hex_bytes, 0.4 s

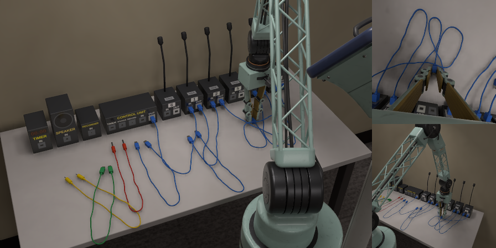R 270 1286 1548, 0 100 0, -90 0 -43, 20. Base. Camera 1317, 0 65 76, 100 0 0

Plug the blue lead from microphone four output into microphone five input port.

8C37FC84B800800800E23800800800
